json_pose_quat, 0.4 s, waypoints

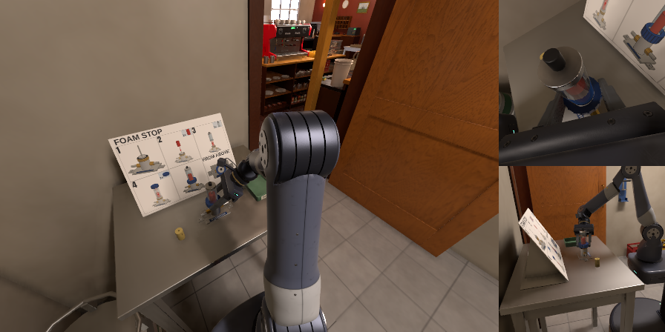R 466 52 69, 14 74 -66, 98 -19 -1, 54. Camera 17 115 581, 70 -33 -63, -43 -91 0
{"arm": {"position": [0.466, 0.052, 0.069], "rotation": [0.265, -0.703, -0.580, -0.316], "gripper": 0.054}}

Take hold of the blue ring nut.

{"arm": {"position": [0.466, 0.053, 0.069], "rotation": [0.118, -0.875, -0.255, -0.393], "gripper": 0.045}}
